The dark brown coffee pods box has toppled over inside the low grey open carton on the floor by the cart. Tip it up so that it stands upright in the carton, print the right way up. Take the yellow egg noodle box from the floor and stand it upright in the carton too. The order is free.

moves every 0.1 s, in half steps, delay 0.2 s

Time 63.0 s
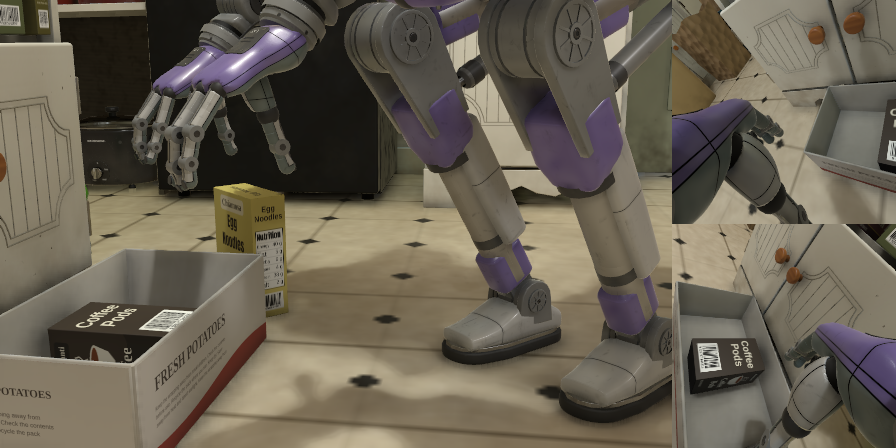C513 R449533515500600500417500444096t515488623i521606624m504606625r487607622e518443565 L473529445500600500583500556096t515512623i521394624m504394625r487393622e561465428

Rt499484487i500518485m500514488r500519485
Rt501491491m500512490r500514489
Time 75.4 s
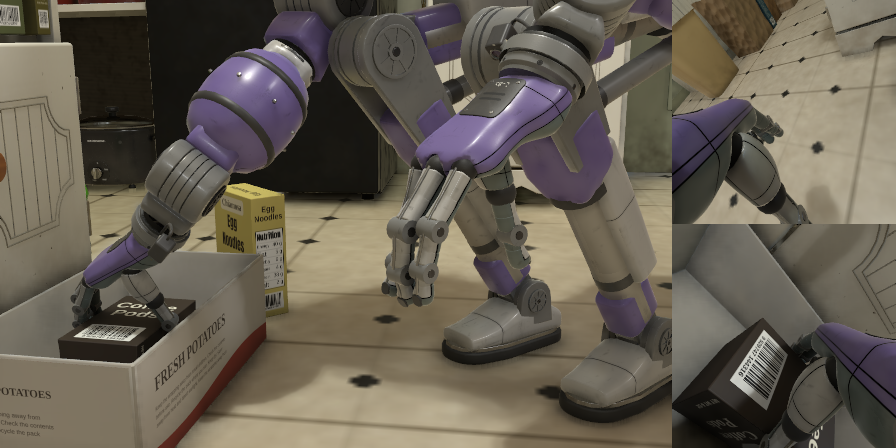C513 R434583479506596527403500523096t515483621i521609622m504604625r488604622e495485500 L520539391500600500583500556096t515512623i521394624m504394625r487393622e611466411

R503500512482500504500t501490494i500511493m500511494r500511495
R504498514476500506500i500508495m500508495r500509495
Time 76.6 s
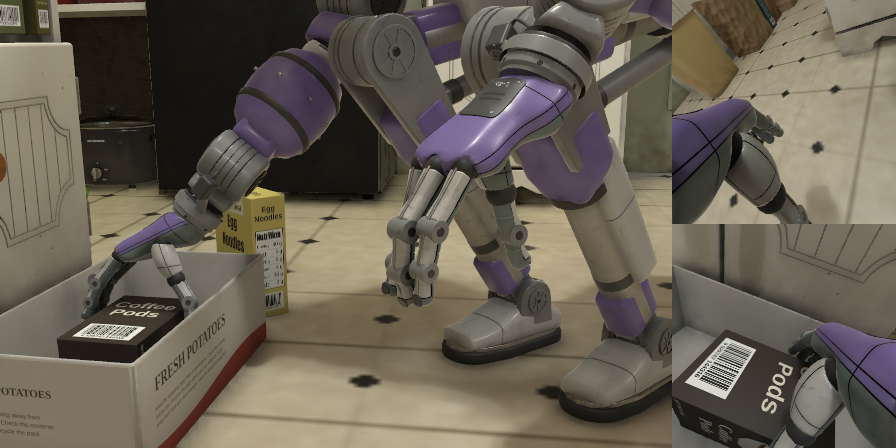C513 R436582486492595468403499523096t516479617i521615619m504615620r488616616e507484525 L520539391500600500583500556096t515512623i521394624m504394625r487393622e611466411

R509512520466500506500e515510434
R514512516464500507500e487508451
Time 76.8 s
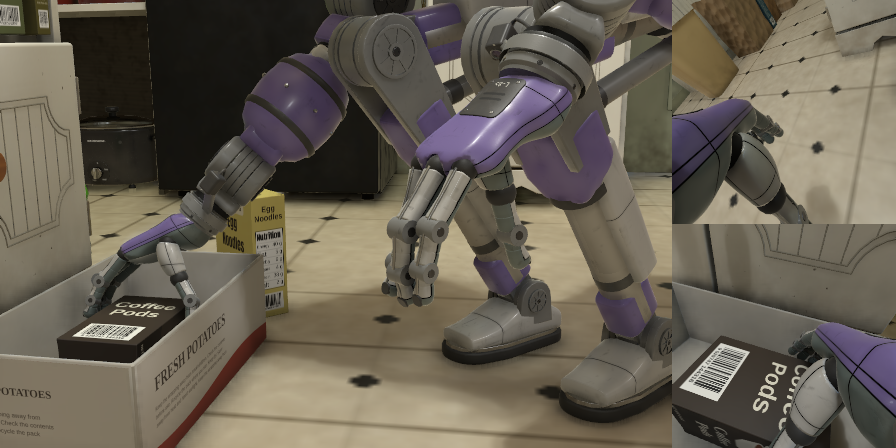C513 R436582488490590457403500523096t516479618i521614619m504615620r488616616e510484524 L520539391500600500583500556096t515512623i521394624m504394625r487393622e611466411

R503504516469500509500e467504480
R502502510476500506500
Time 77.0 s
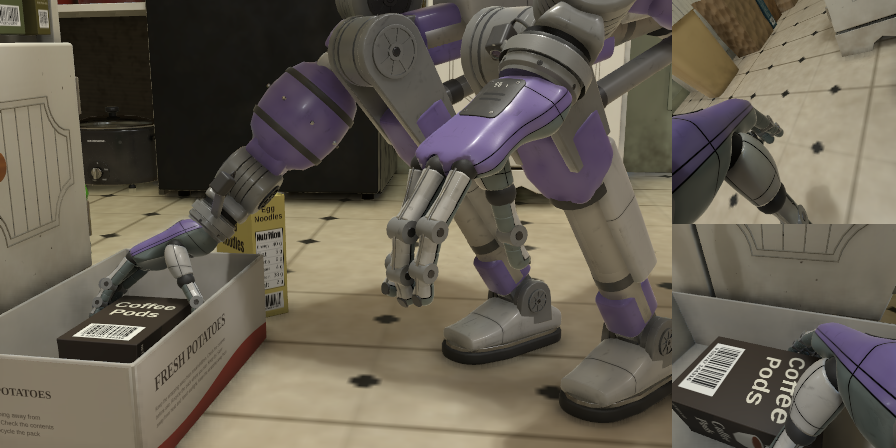C513 R437583490488583446403501523096t516479618i521614619m504615620r488616616e512485517 L520539391500600500583500556096t515512623i521394624m504394625r487393622e611466411

R499500507486500504500
R500500504
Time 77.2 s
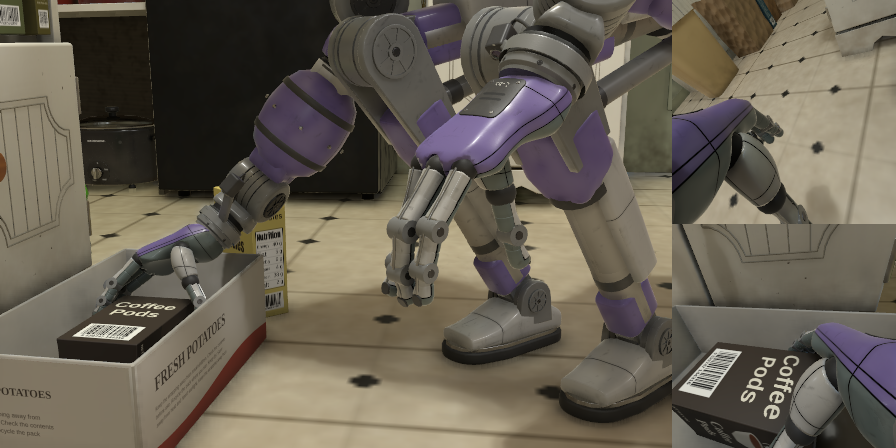C513 R438583490486577438403500523096t516479618i521614619m504615620r488616616e509486515 L520539391500600500583500556096t515512623i521394624m504394625r487393622e611466411

hold
hold
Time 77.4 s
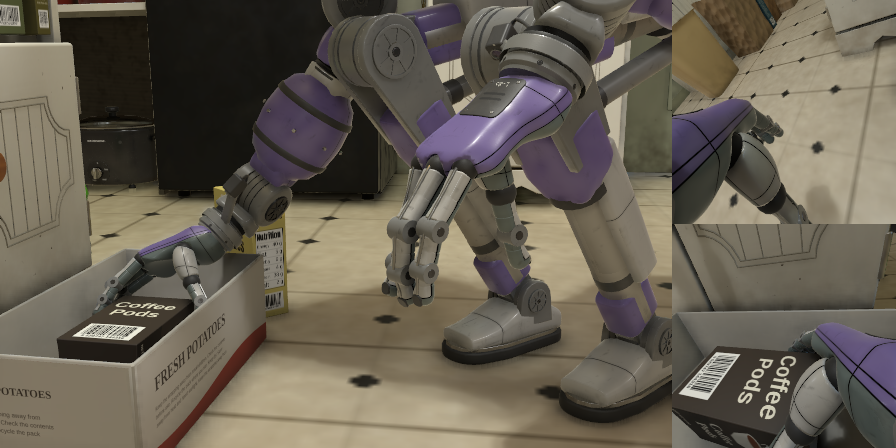C513 R438583491485574435403500523096t516479618i521614619m504615620r488616616e506486515 L520539391500600500583500556096t515512623i521394624m504394625r487393622e611466411

R500502500t500502502i500498502m500498502r500497502
R500504500t500508505i500492505m500492505r500491505
Rt500510506i500488506m500489505r500488505
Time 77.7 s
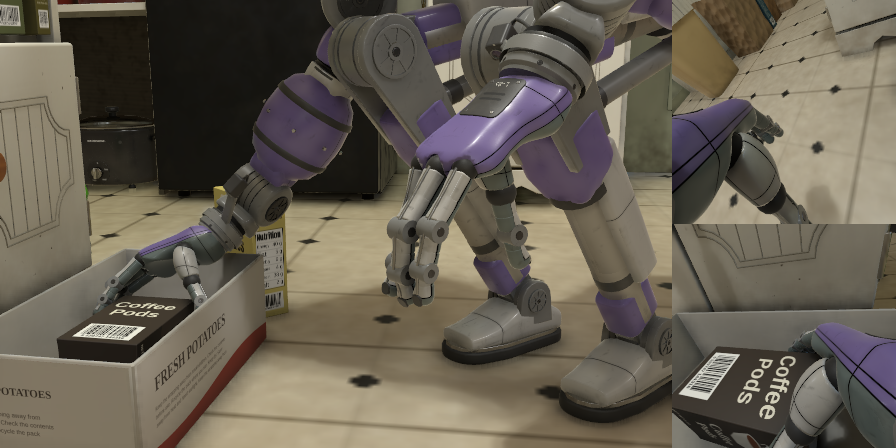C513 R438583491485574435403500523096t516479618i521614619m504615620r488616616e505486515 L520539391500600500583500556096t515512623i521394624m504394625r487393622e611466411

Rt500510504i500499500m500488503r500488503
Rt500501500m500489501r500489501
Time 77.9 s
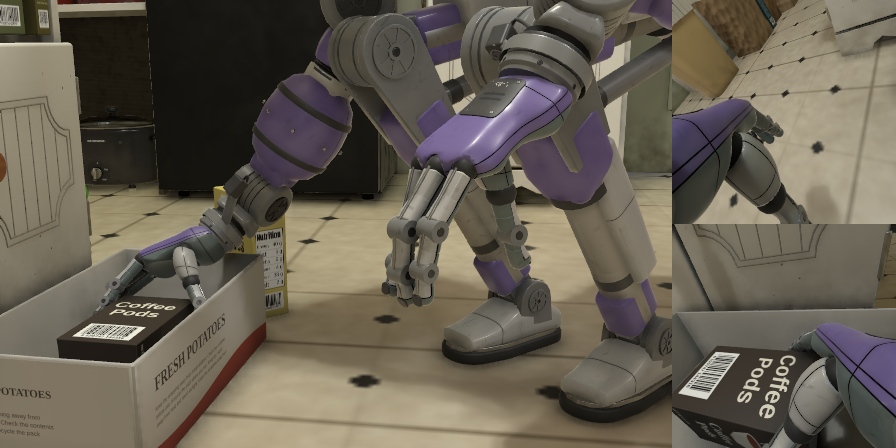C513 R438583491485574435403500523096t515481620i521613621m504612622r488612619e505486515 L520539391500600500583500556096t515512623i521394624m504394625r487393622e611466411

Rt500505501i499495502m500499500r500499500
Rt499516505i500489504m500497501r500497501
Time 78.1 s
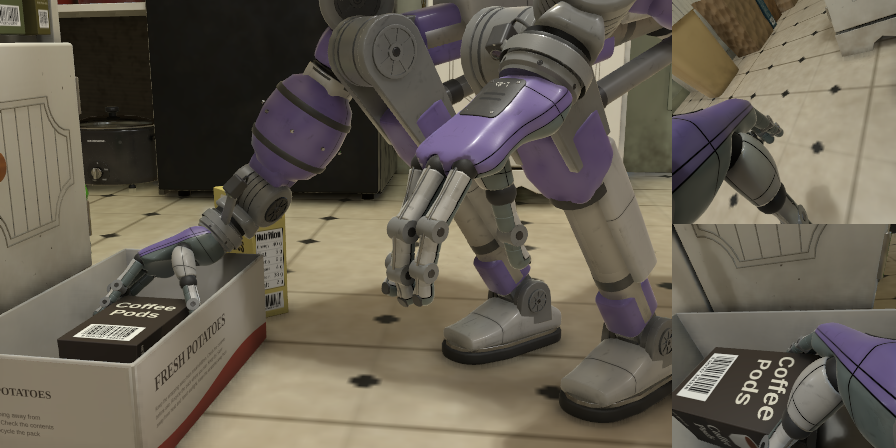C513 R437583491484574435403500523096t515482621i522612622m504605625r488604621e505486515 L520539391500600500583500556096t515512623i521394624m504394625r487393622e611466411

Rt499527506i500484505m500494501r500496501
Rt499533505i499481505m500490501r500494501
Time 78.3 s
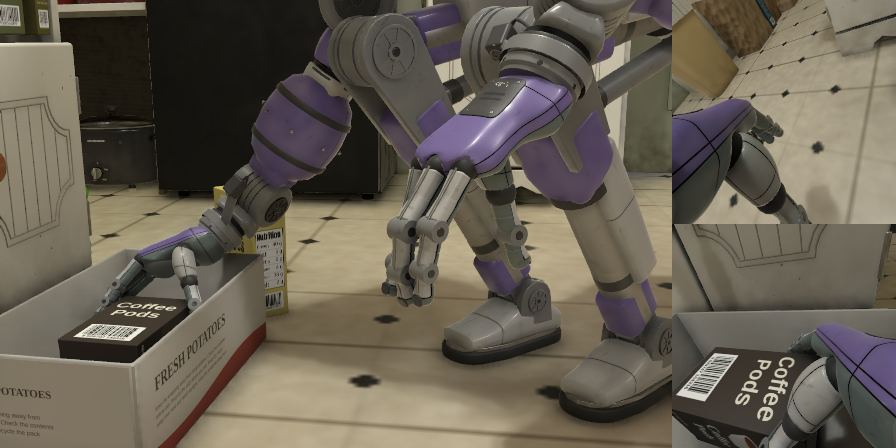C513 R437583491485574435403500523096t516483621i521611622m504603625r488603621e505486514 L520539391500600500583500556096t515512623i521394624m504394625r487393622e611466411

Rt499532505
R499496498505500498500m500489501r500493501
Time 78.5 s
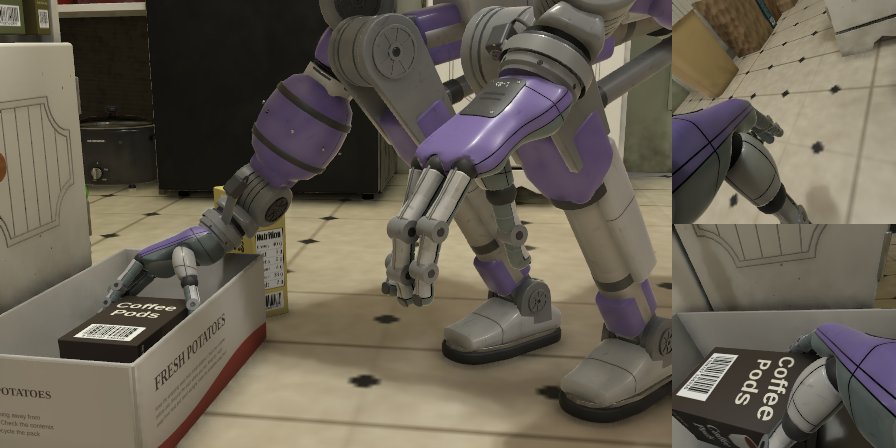C513 R438583491485574435403500523096t516486622i522608623m504603625r488603621e505486515 L520539391500600500583500556096t515512623i521394624m504394625r487393622e611466411

R498486495510498498500t499527504i499481505r500492501
R494474492517496495500
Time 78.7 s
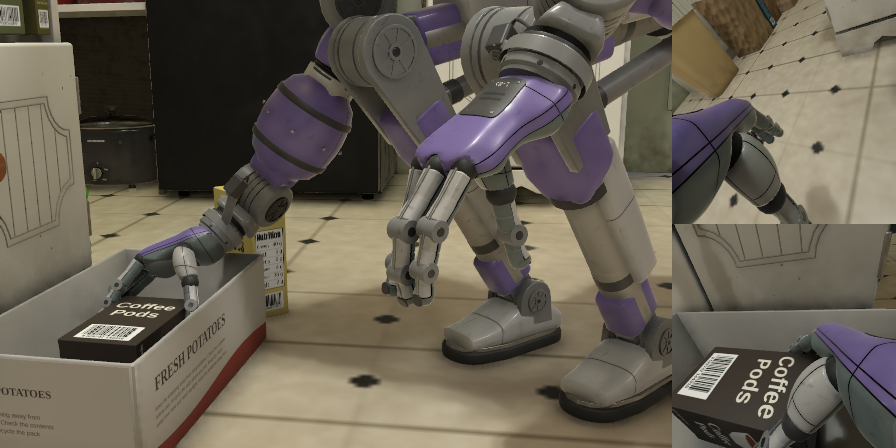C513 R438583491485574435403500523096t516490623i521608623m504603625r488603621e505486514 L520539391500600500583500556096t515512623i521394624m504394625r487393622e611466411

R491466489522496495500
R489462485524496496500
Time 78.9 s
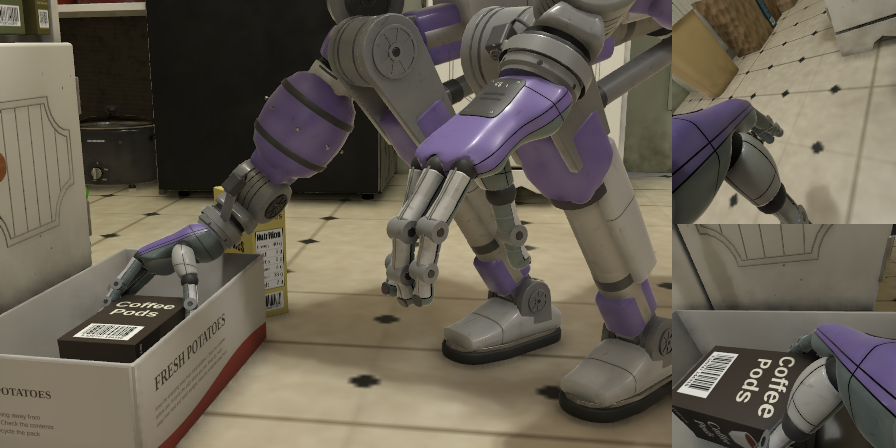C513 R438582491486577438403500522096t516489623i521608623m504603625r487603621e509486515 L520539391500600500583500556096t515512623i521394624m504394625r487393622e611466411

R489464481522494499500e465472609
R497468484521494497500t499530503i499482504m501484499r501492501e439468599
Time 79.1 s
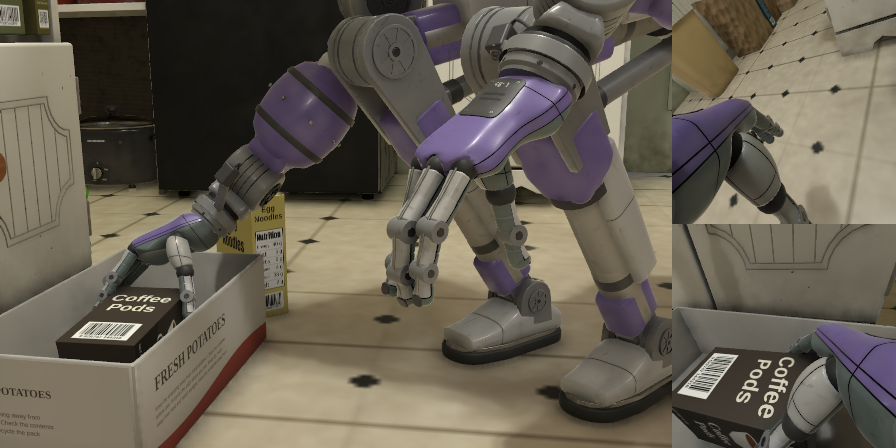C513 R437579490488582444402500521096t516489623i521608623m504602626r487602621e513485520 L520539391500600500583500556096t515512623i521394624m504394625r487393622e611466411

R500470480524492496500e428468575
R500470480532490493500
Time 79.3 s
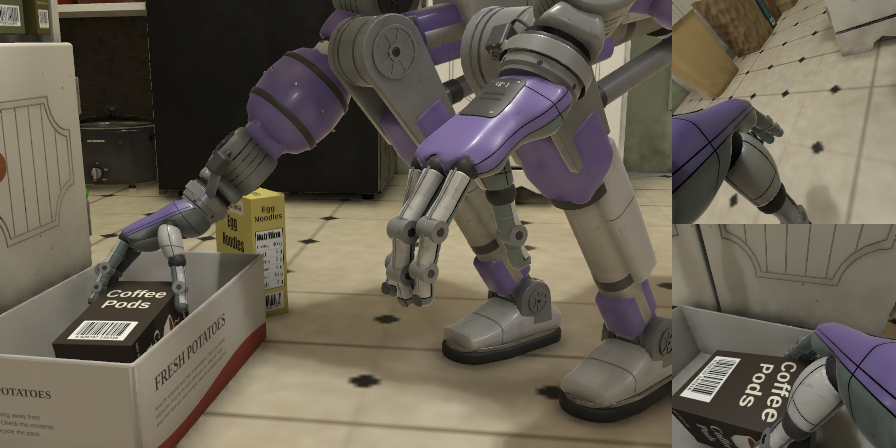C513 R435576489489586450402499519096t516492624i521604624m504602626r487602621e510482532 L520539391500600500583500556096t515512623i521394624m504394625r487393622e611466411

R497470477536486493500m501485500r501491501
R496472476539486494500
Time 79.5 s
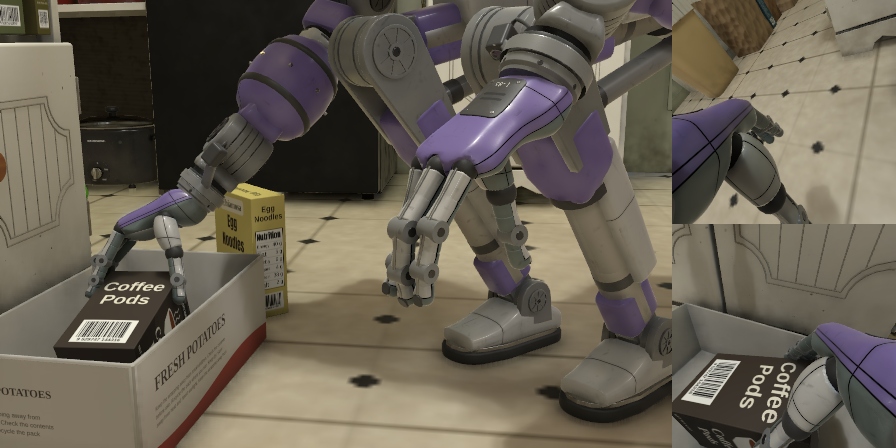C513 R435573487492590458401499517095t516492624i521603625m504601625r487601621e504479540 L520539391500600500583500556096t515512623i521394624m504394625r487393622e611466411

R494476472538486496500
R492478473536486497500
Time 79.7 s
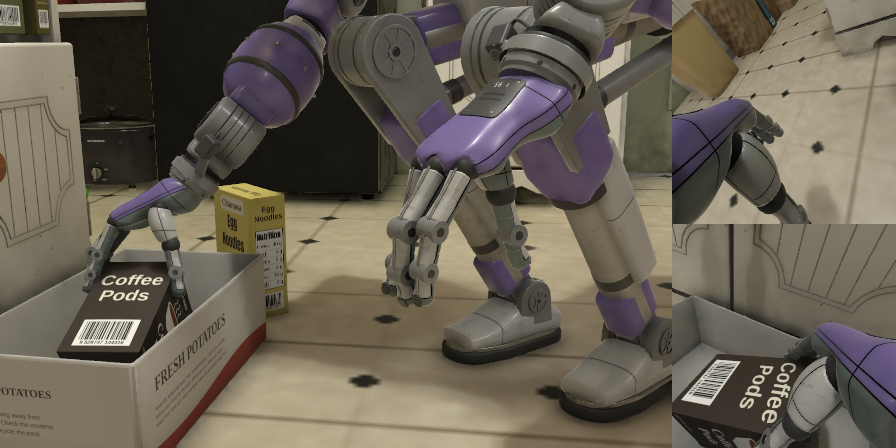C513 R435570485495595469401499513095t516492624i521603625m504601625r487601621e496477543 L520539391500600500583500556096t515512623i521394624m504394625r487393622e611466411

R492480473536484497500
R494482472537484499500
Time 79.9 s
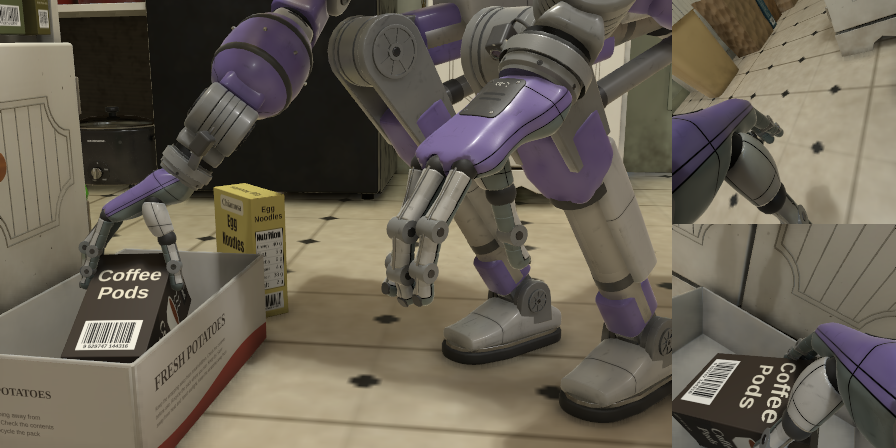C513 R435568483498598482400499508094t516492624i521603625m504601625r487601621e492476542 L520539391500600500583500556096t515512623i521394624m504394625r487393622e611466411

R497486469538484501500t498529503i499484503r501491502
R498490470538486501500
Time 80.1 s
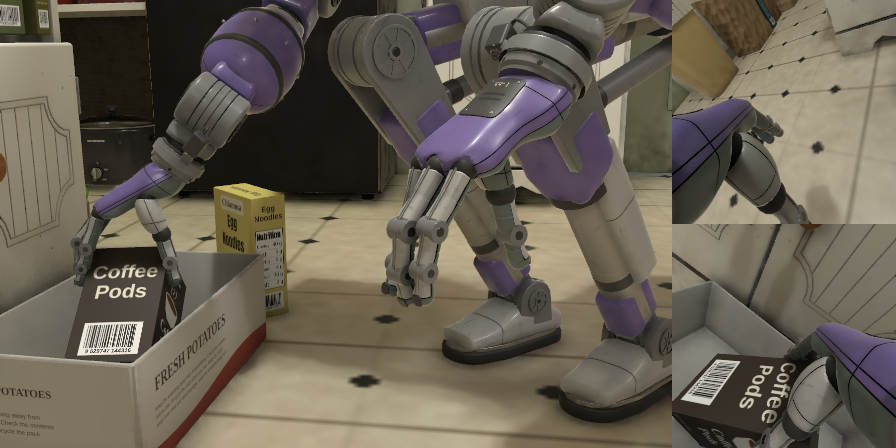C513 R435566481499600495400500503094t516492624i521603625m504601625r487601621e489477540 L520539391500600500583500556096t515512623i521394624m504394625r487393622e611466411

R499494472536484502500
R499496472537484504500
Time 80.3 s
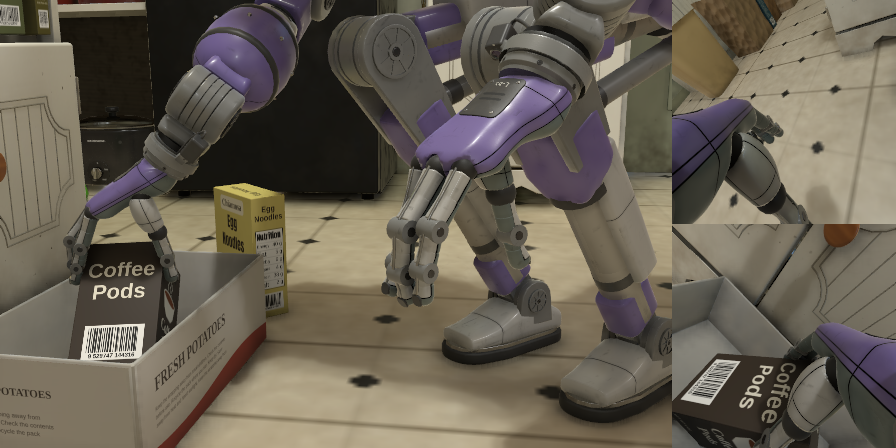C513 R434564479499600508400499497094t516492624i521603625m504600625r487600621e487478535 L520539391500600500583500556096t515512623i521394624m504394625r487393622e611466411

R503500472537484504500e485510441
R503504472536484506500t498529503i498486503r501493501
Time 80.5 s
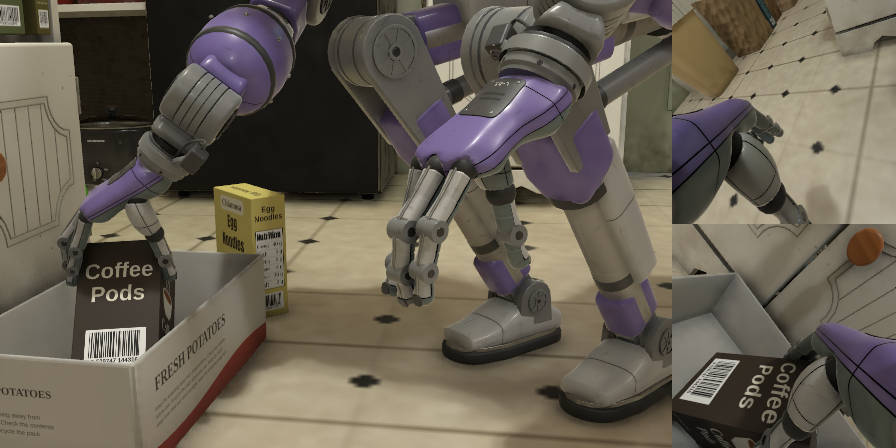C513 R434564476498598521400500492094t515492624i521602625m504600626r487600622e485480530 L520539391500600500583500556096t515512623i521394624m504394625r487393622e611466411

R504506474536484506500
R506510473536484506500
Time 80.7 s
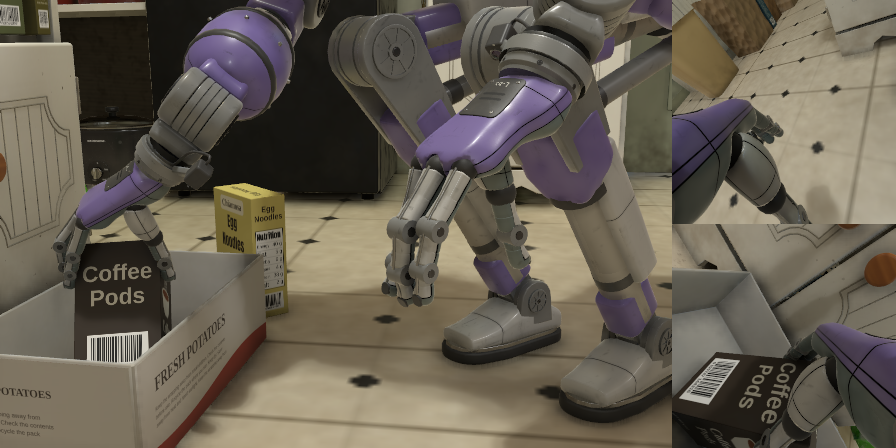C513 R434564474495594533401500486094t515492624i521602625m504600626r487600622e484481524 L520539391500600500583500556096t515512623i521394624m504394625r487393622e611466411

R507514475534484509500
R507518477534482509500
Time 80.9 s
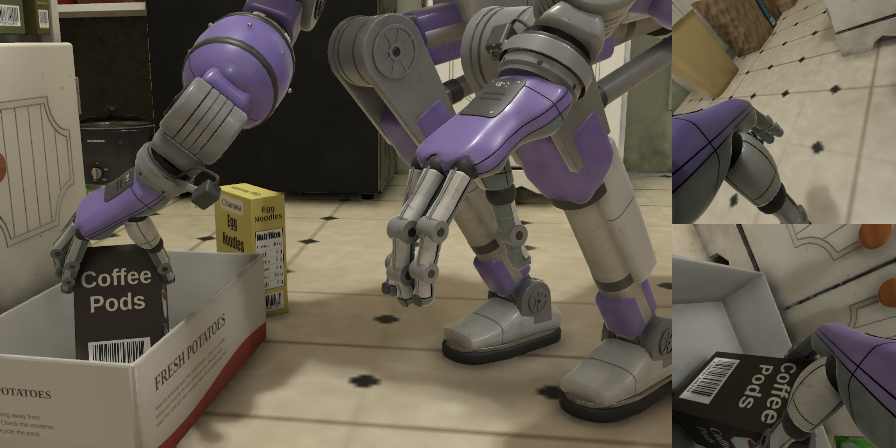C513 R434564472491589545402500480094t516492624i521603625m504600626r487600622e483482517 L520539391500600500583500556096t515512623i521394624m504394625r487393622e611466411

R508518479533484510500
R507518482526486508500
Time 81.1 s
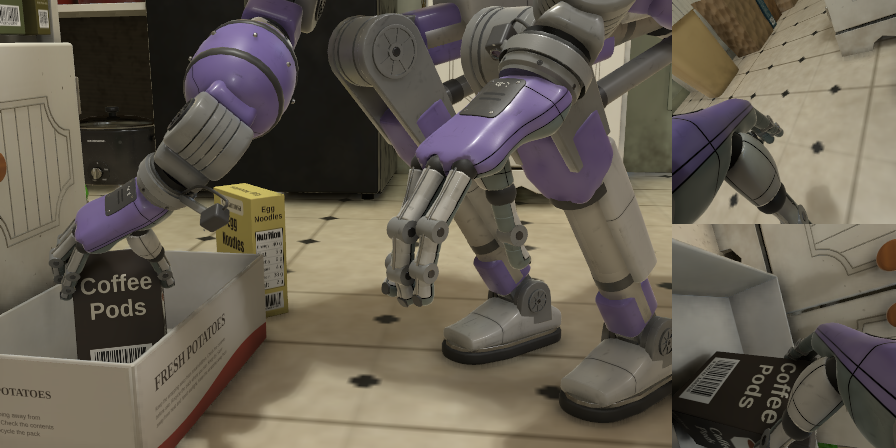C513 R435566470486582555403500475094t516492624i521603625m504600626r487600622e484483510 L520539391500600500583500556096t515512623i521394624m504394625r487393622e611466411

R507520486518490507500t497528503r502492501
R503520492513494505500
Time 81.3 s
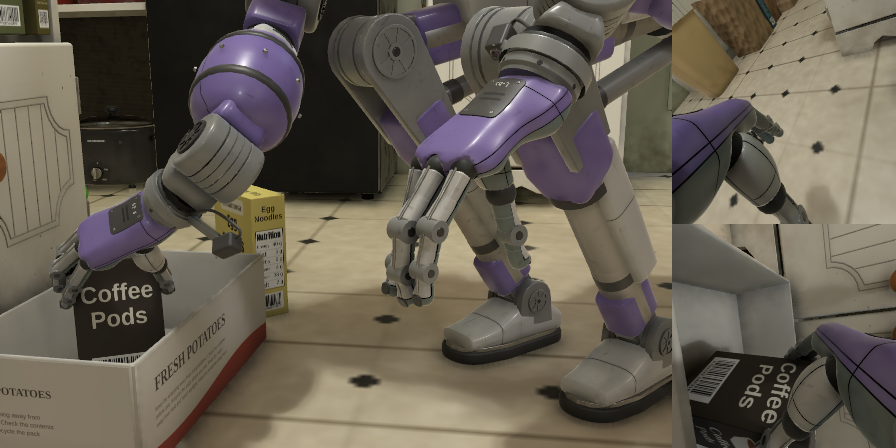C513 R435567468479575563405500469094t516492624i521603625m504600626r487600622e485483502 L520539391500600500583500556096t515512623i521394624m504394625r487393622e611466411

R502514495
R502508499502498499500
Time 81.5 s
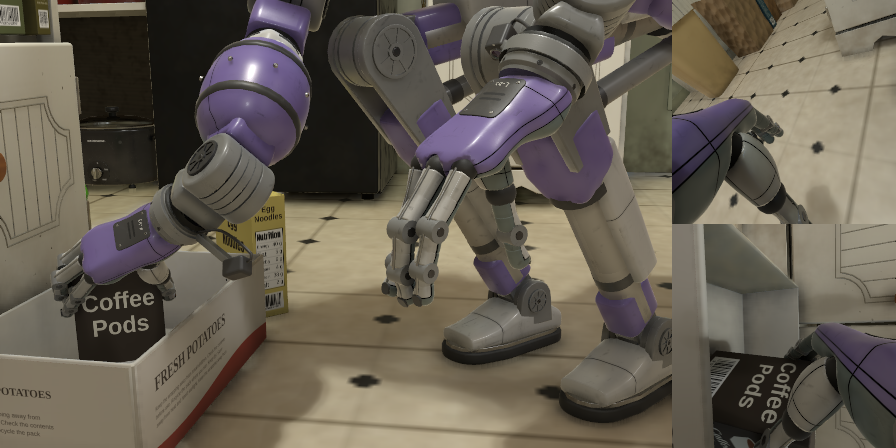C513 R436569467475569568406500465094t516492624i521603625m504600626r487600622e486482495 L520539391500600500583500556096t515512623i521394624m504394625r487393622e611466411

hold
hold
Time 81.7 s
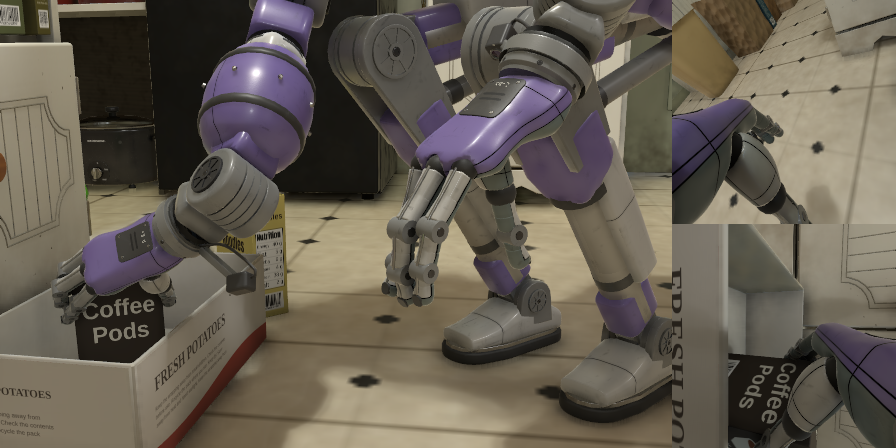C513 R436571466473567569407500464094t515492624i521603625m504600626r487600622e487481490 L520539391500600500583500556096t515512623i521394624m504394625r487393622e611466411

Rt497526503i499487503m502486500r501492501
R499500503t499512503i499494502m501493501r501496501
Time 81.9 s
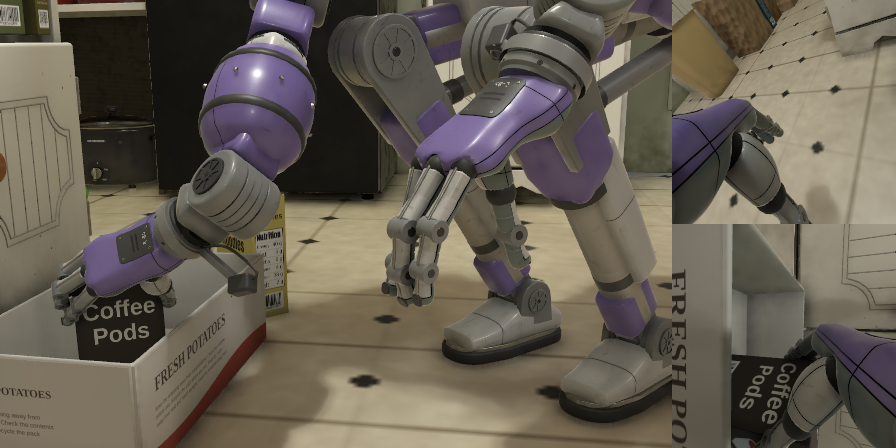C513 R436571466473567569407500463094t515492624i521603625m503600626r487600622e487481490 L520539391500600500583500556096t515512623i521394624m504394625r487393622e611466411

Rt500499500i500499500m500501500r500501500
Ri499500500
R501500502t500502501i499500500m500501500r500502500
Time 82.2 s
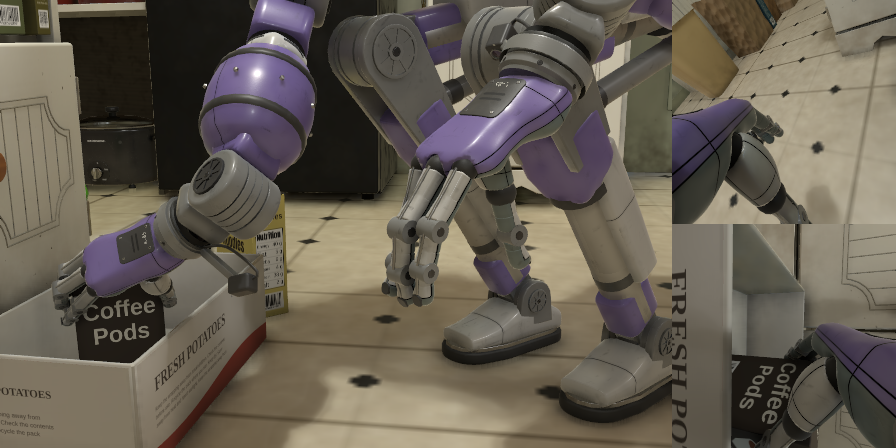C513 R436571466473567569407500463096t515490624i521604625m504600626r487600622e487481490 L520539391500600500583500556096t515512623i521394624m504394625r487393622e611466411

Rt500502501i500501500m500502500r500502500
Rt500502500i501501499m500503500r500503500
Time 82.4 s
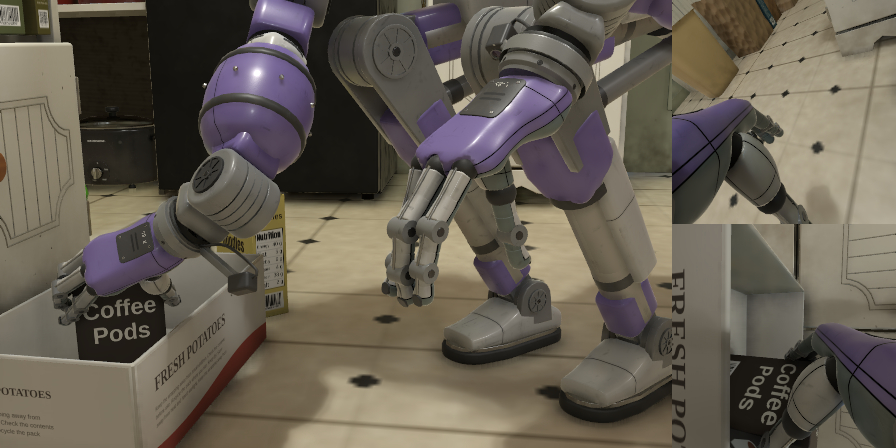C513 R436571466473567569407500463096t515486622i520605624m503602626r487601622e487481491 L520539391500600500583500556096t515512623i521394624m504394625r487393622e611466411

R499494498t499497498i501508496m500509497r500510497
R500482496497500499500t499493495i501510493m500510495r500511495
